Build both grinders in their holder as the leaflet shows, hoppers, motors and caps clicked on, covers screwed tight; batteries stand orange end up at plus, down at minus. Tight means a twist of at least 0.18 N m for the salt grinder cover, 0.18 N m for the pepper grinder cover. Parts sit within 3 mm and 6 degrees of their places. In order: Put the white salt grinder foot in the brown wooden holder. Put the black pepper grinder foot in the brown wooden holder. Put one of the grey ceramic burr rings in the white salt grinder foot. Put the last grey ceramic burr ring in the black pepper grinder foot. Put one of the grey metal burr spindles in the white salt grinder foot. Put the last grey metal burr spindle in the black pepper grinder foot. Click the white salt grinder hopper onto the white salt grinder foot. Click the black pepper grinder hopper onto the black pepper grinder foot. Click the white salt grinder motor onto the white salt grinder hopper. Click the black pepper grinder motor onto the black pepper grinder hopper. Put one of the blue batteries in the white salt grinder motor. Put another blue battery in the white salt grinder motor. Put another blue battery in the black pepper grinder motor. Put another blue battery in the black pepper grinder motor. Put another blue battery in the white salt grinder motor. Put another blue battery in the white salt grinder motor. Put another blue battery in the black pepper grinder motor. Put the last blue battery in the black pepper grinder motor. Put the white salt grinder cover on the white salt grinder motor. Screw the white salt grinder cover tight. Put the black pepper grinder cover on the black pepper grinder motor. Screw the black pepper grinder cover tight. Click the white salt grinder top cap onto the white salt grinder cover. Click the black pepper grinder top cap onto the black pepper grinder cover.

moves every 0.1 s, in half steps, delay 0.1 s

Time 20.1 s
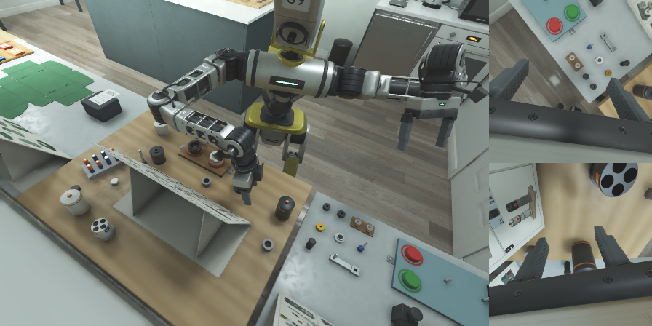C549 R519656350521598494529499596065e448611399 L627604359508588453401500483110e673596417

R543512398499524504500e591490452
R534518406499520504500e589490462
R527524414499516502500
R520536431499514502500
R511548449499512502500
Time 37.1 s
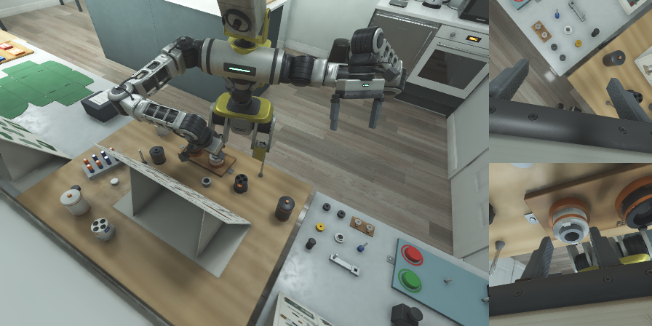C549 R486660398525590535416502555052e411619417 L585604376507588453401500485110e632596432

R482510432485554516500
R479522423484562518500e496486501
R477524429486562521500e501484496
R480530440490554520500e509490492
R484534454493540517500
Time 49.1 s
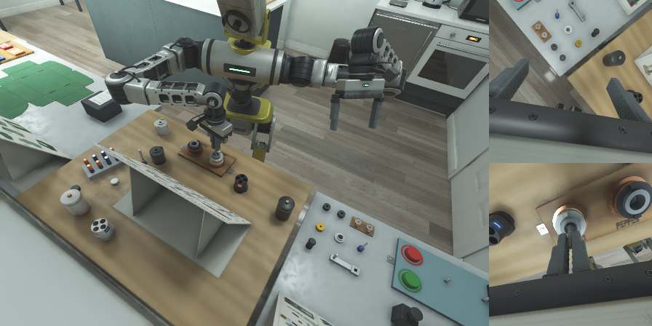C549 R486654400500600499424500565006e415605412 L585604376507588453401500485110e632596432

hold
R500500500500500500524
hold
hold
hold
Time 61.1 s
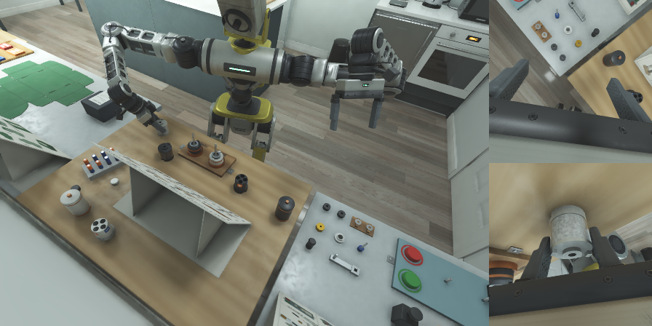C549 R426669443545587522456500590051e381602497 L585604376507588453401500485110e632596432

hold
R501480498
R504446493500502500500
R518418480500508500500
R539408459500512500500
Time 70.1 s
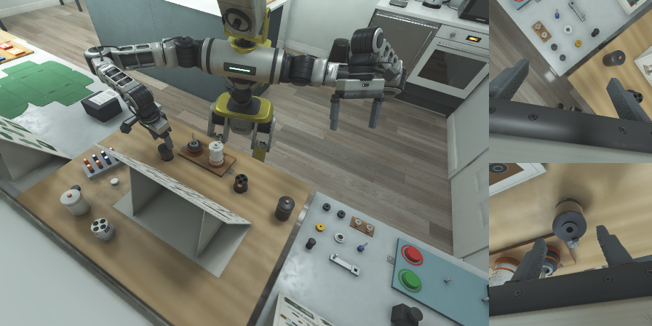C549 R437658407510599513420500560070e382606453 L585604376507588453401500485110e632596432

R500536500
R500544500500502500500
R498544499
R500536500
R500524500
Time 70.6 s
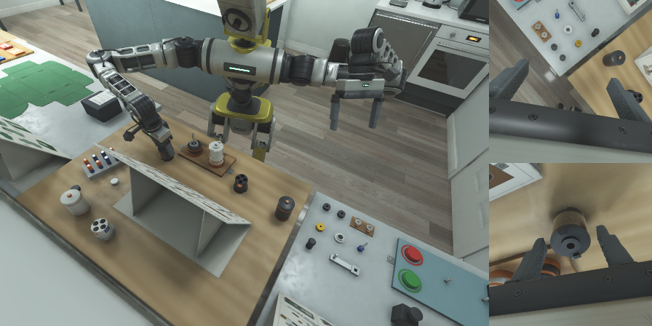C549 R437668407510599514421500561070e382609453 L585604376507588453401500485110e633596432

R500510500
hold
R500500500
hold
R500500500500500500473
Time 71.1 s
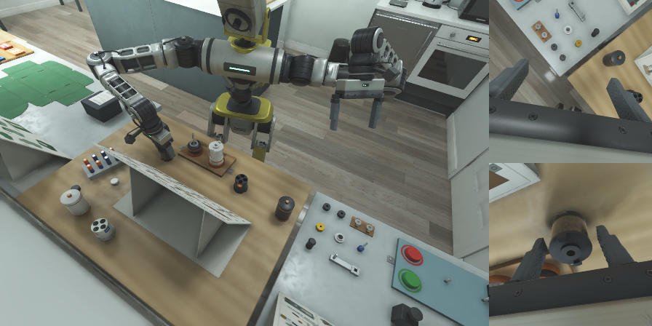C549 R437670407510599513421500561070e382611453 L585604376507588453401500485110e633596432

hold
hold
hold
R500494500
R502466501
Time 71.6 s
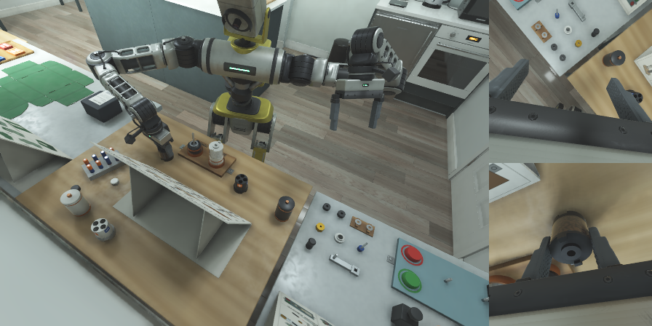C549 R437670407510599513421500561050e382611453 L585604376507588453401500485110e633596432

R508434500500502500504
R527412506
R547404510500502500500
R563406512502502501500e518462453 Le500502500
R573412515502504501500e525456445
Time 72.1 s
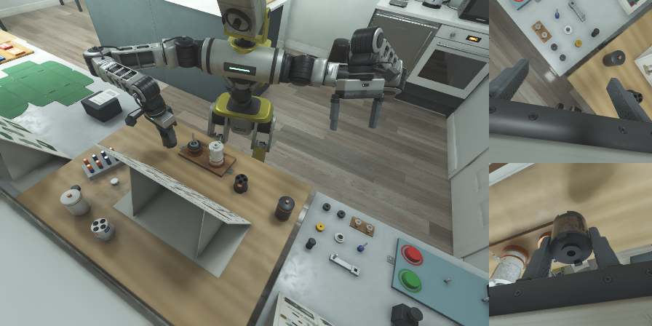C549 R444650409511599513422500563050e383605450 L585604376507588453401500485110e632596432

R580422518
R582438518501502498500
R563484512501502498500
R538526507
R515530505
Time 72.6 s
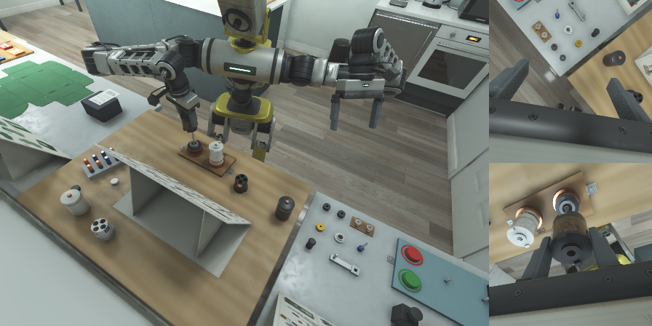C549 R463637413511599513423500564050e392596435 L585604376507588453401500485110e632596432

hold
hold
hold
R497514497
R497530497
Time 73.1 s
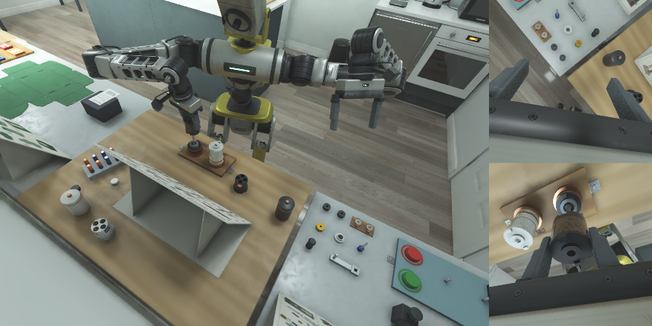C549 R464640413511599513424500564050e392598433 L585604376507588453401500485110e632596432

R496540499
R498544501498500499500
R498544501495502496500
R498540501493502494500e486514521
R497530503493500494500
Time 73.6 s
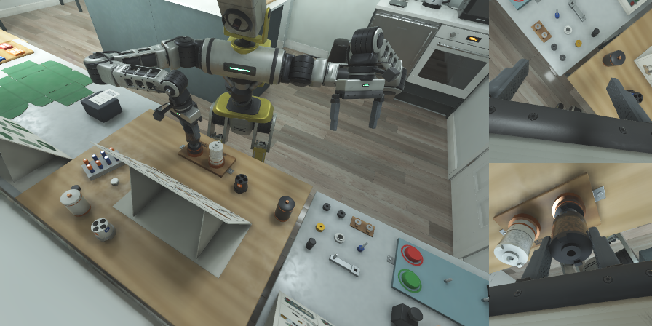C549 R463651413513599511424503565050e391604435 L585604376507588453401500485110e633596432

R498518501495500494500
R499512502
R500508500
R503504497
R504504495
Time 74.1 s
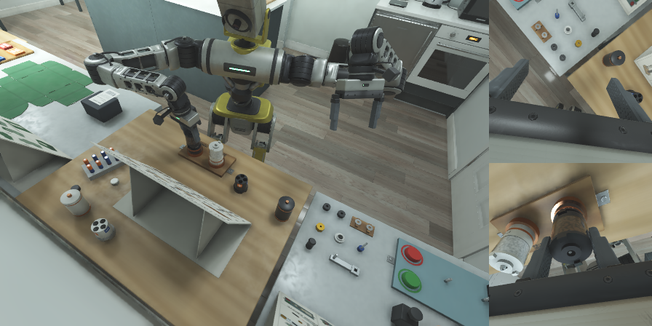C549 R463655413516598508424507565050e389606439 L585604376507588453401500485110e632596432

R503506497503500503500
R502508499505500506500
R502506501504500507500
R499504502504500507500
R500504500503500503500
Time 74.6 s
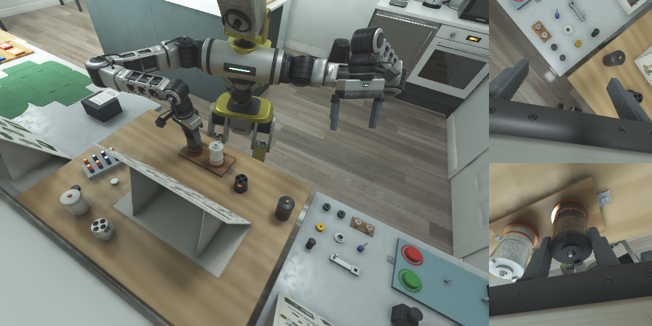C549 R464657413512599511424502565050e391606436 L585604376507588453401500485110e632596432

hold
hold
hold
R500504500
R500506500
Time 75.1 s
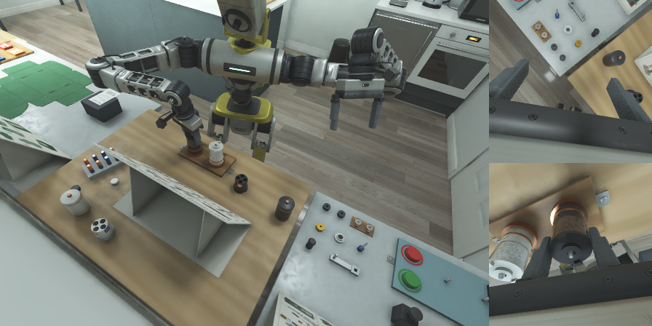C549 R464657413511599512424500565050e391606435 L585604376507588453401500485110e632596432

R500508500
R498508499
R498504499
R498500499
R498494499
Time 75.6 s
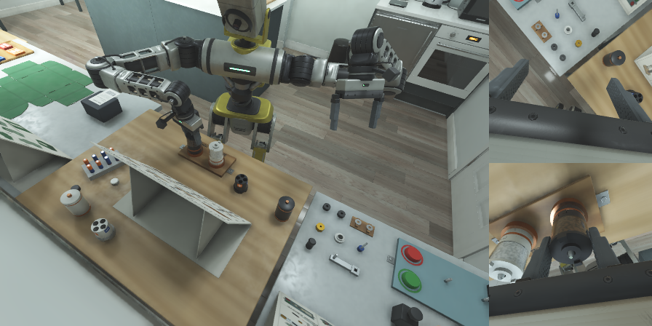C549 R464658413511599513424500565050e391607435 L585604376507588453401500485110e632596432

R498490499
hold
hold
hold
R500504500
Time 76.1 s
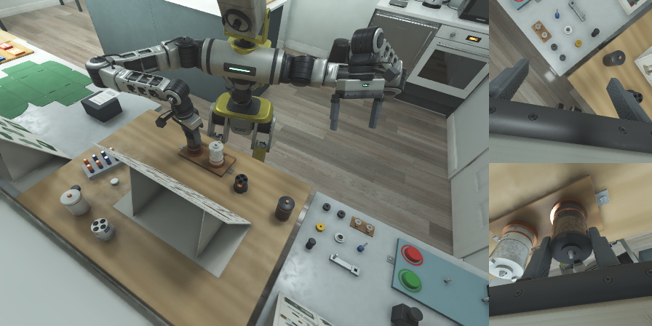C549 R464656413512599513424501565050e391606435 L585604376507588453401500485110e632596432

R500508500
hold
R498502499
hold
hold
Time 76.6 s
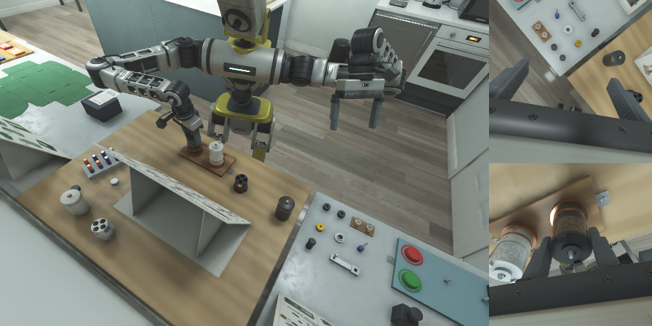C549 R464658413512599512424501565050e391607435 L585604376507588453401500485110e632596432

R498502499499500502515
hold
R500502500
hold
R500486500
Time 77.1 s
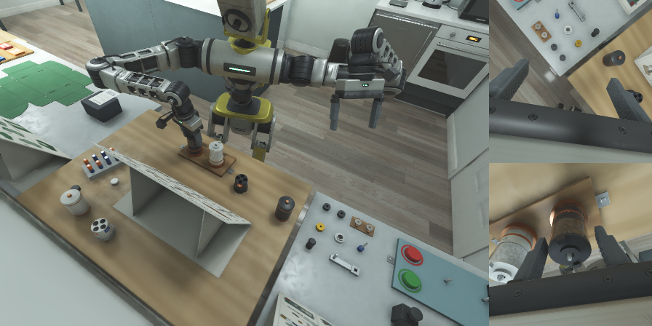C549 R464658413511599512424500565065e391607435 L585604376507588453401500485110e632596432

R501460498
R496442493501504498500
R491440483502510494500
R479438465501520490500
R468432445501530484500
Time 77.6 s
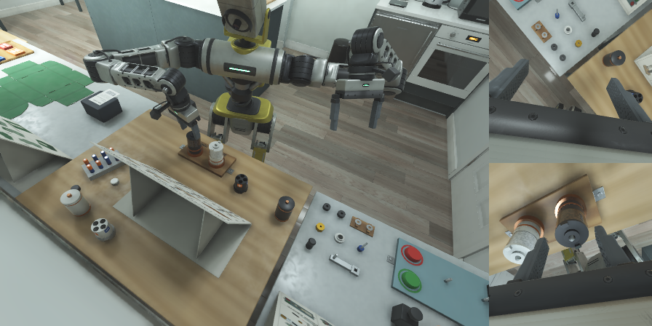C549 R462646410514598512428502569065e391602435 L585604376507588453401500485110e632596432

R459428427502540480500e483478530
R454430417502544478500
R450434414503546476500
R449436412503546476500
R449436410501548475500
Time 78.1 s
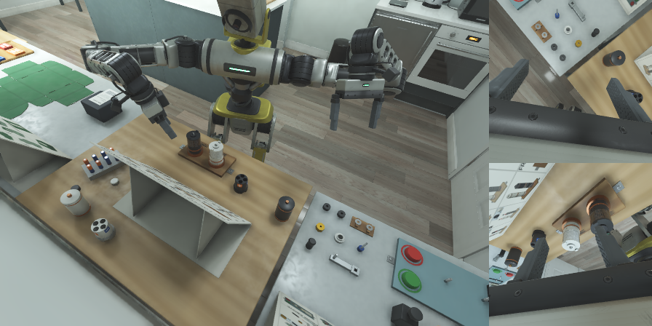C549 R450627389537593504461512591065e388598441 L585604376507588453401500485110e632596432

R451438411500548477500
R449440410502548478500e511484484
R448442409503546476500e514480481
R449452412502544478500
R452462417504542480500
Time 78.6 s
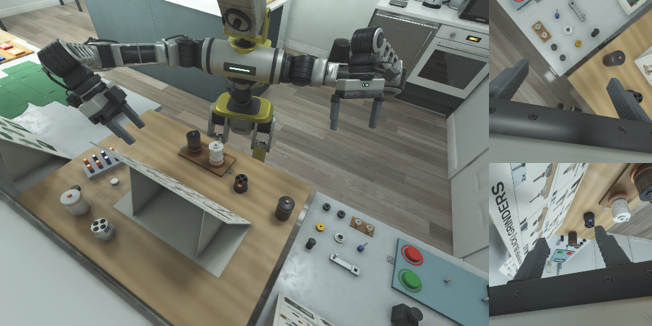C549 R436610365555582486507513599065e390595438 L585604376507588453401500485110e632596432

R454474417507542483500
R450486414509544484500
R451500419506542485500
R455514426505538489500
R462532437504534493500
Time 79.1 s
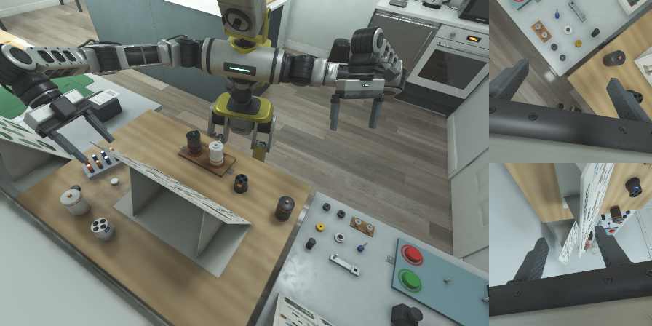C549 R422605343559574468545502589065e398592428 L585604376507588453401500485110e633596432

R468548447503532497500
R468568453502530499500
R469586457504530501500e499528496
R475600464504530501500
R479602473503528503500
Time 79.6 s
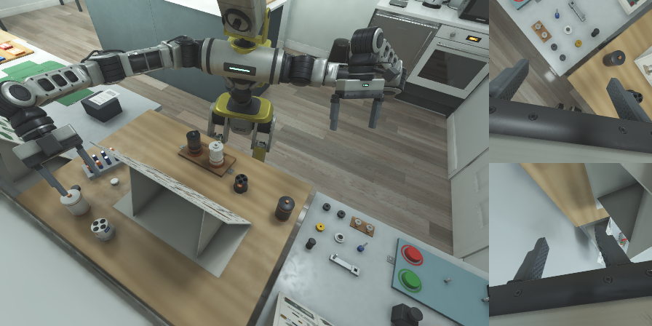C549 R413623330550574455569498572065e402597423 L585604376507588453401500485110e633596432

R481606480503528505500
R484610485501530504500
R489604488501528504500e485536516
R492588493499520504500
R497558497499512504500
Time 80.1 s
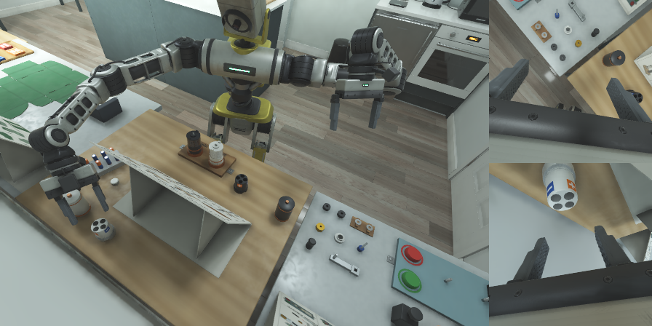C549 R409651325534576445585499552065e398608427 L585604376507588453401500485110e632596432

R498528499
hold
hold
hold
R502522501
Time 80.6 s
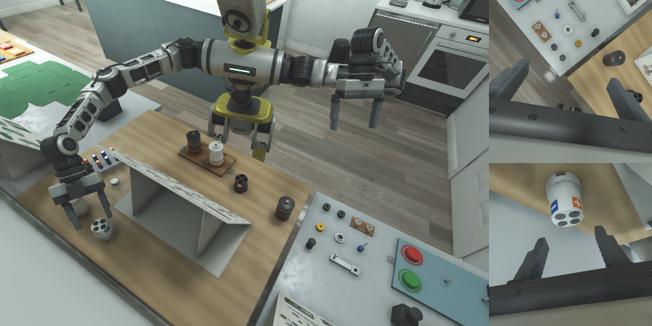C549 R409657325531577444587500549065e397611428 L585604376507588453401500485110e632596432

R501546502
R499556502500502500500
R499550502
R500530500
R500510500
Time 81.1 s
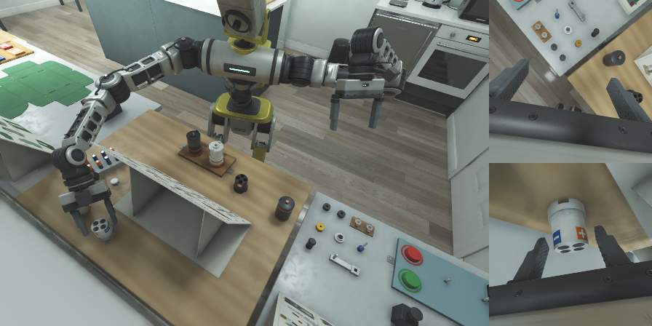C549 R409668325531577444587500549065e398617428 L585604376507588453401500485110e632596432

hold
R500500500
R500500500500500500471
hold
hold
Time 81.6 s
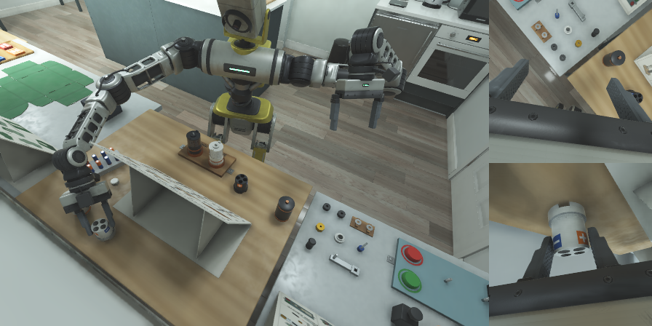C549 R409668325531577444587500549044e398617428 L585604376507588453401500485110e632596432

hold
R500494500500498500500
R507462498496488499500
R518424497490476497500
R523396499488468499500
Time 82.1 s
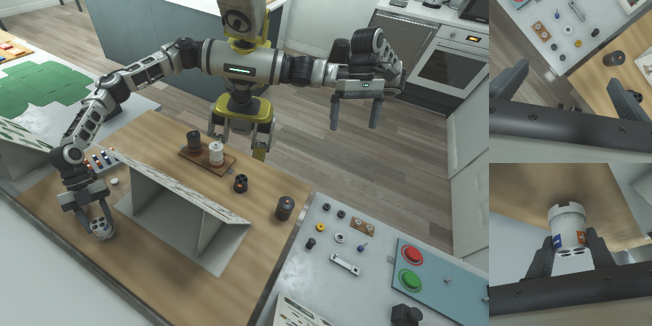C549 R410663325535575444584501554044e398616427 L585604376507588453401500485110e632596432

R525384499486462498500e508458486
R529380500486460498500e517454478
R529382502486462498500e522454475
R531388509486466498500e518454482
R533392514484468499500
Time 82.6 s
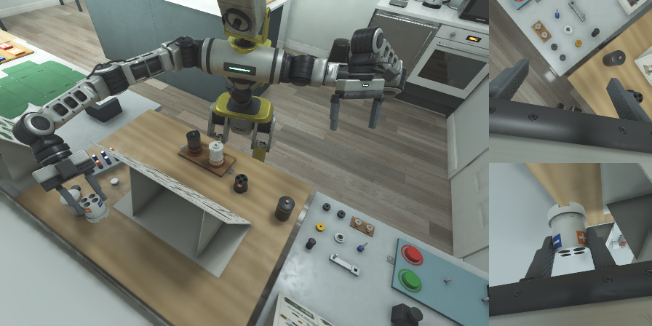C549 R417632325555568450561508579044e401606423 L585604376507588453401500485110e633596432

R537396522484470499500
R542398527484470497500
R546404534486468498500
R550414542488464499500
R554434549492464500500
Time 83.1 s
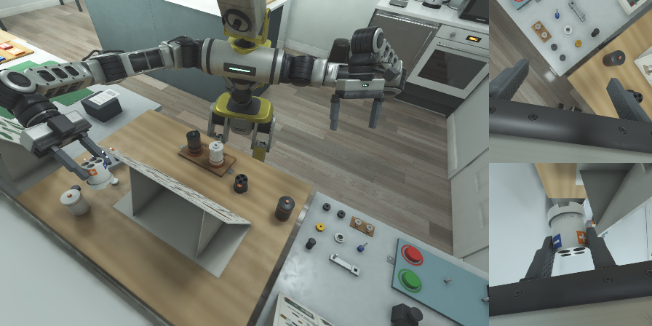C549 R428604333569560460536520591044e403596422 L585604376507588453401500485110e632596432

R556456558496464501500e496488507
R559484568497460503500e488500513
R565508576499456504500e484510512
R570532581502454507500
R571550586502452509500
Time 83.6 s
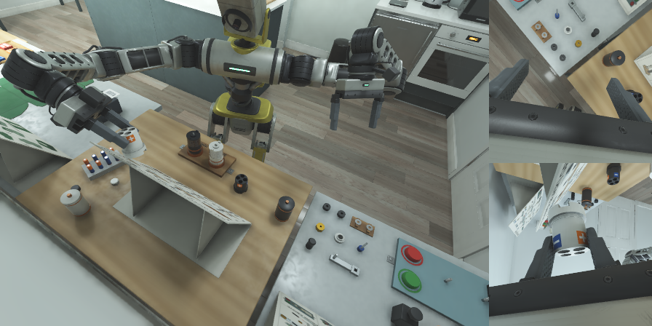C549 R445598351578561485499525597044e401594424 L585604376507588453401500485110e632596432

R571560586501450511500
R571564586501450511500
R569568585501450511500e501526498
R567570584501448511500e507524492
R567568582499448510500e515522486
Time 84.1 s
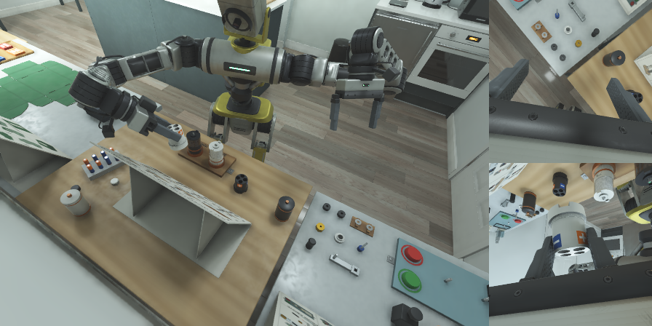C549 R464615374569569520453522586044e399602425 L585604376507588453401500485110e633595432

R567568582501448511500
R565566582500448513500
R562566579500448513500
R553558568501452511500
R540544556503460509500
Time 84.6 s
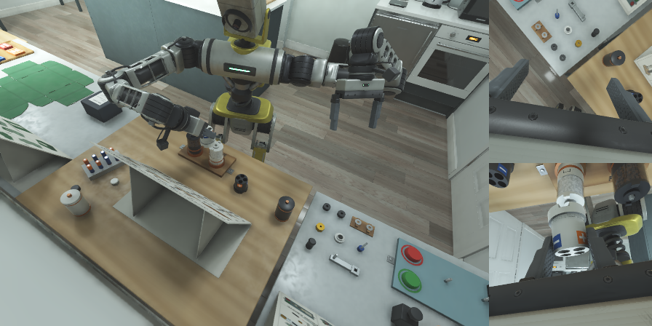C549 R482633396544575549416514553044e407609419 L585604376507588453401500485110e632596432

R522524532503478505500
R507508511
R500500500500500500500
hold
R501500498
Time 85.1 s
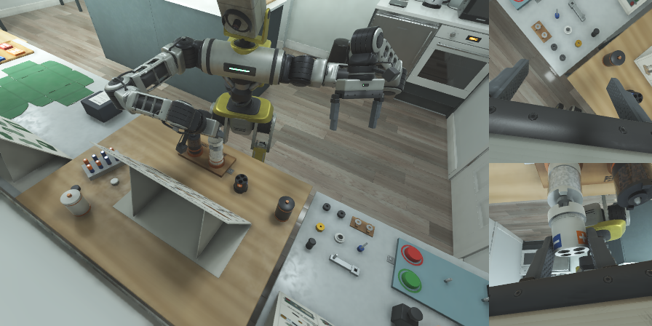C549 R486637401534576555409511541044e412612415 L585604376507588453401500485110e632596432

R500508500e498496501
R498516499
R498516499
R498514499
R500508500
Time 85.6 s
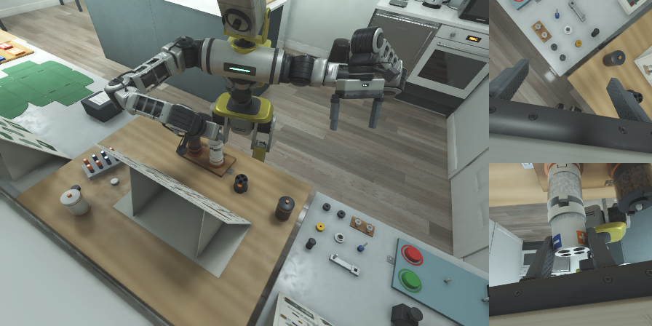C549 R485640401534576556409511541044e412612415 L585604376507588453401500485110e632596432

R500506500
R502504499
R504504499
R504502499503500505500
R504502499505500512500
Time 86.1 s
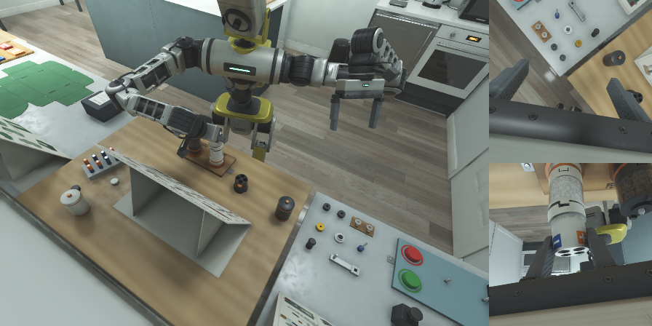C549 R486642401534576556409510541044e412613415 L585604376507588453401500485110e632596432

R503502497506500514500
R501502498505500510500
R500500500503500505500
R500500500
hold
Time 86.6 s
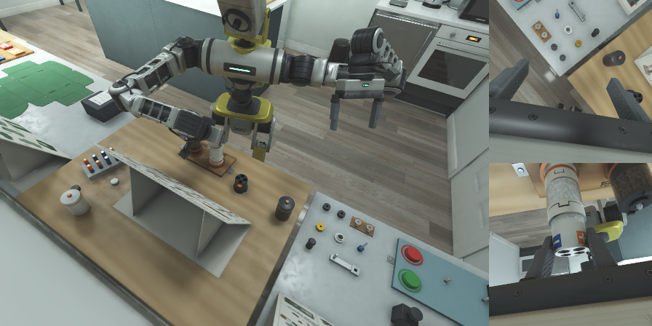C549 R486642401527576559409501541044e416612413 L585604376507588453401500485110e632596432

hold
R500504500
R500508500
R500508500
R500508500
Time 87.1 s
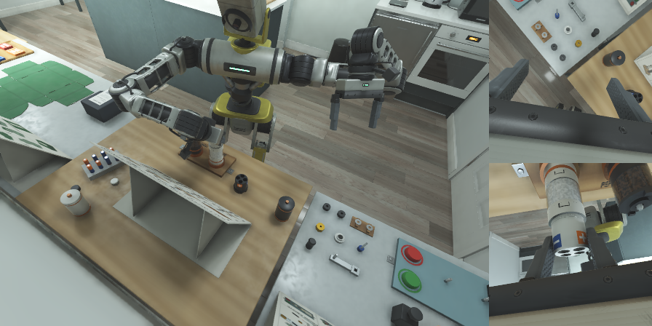C549 R487643401527576559409501541044e416612413 L585604376507588452401500485110e632596432

R500504500
R500500500
R500494500
R500490500
hold
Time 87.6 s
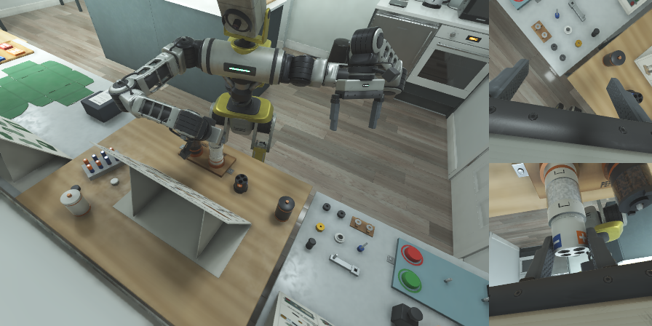C549 R487642401527576559409501541044e416612412 L585604375507588453401500485110e632596432

hold
hold
R500504500
R500508500
R500506500
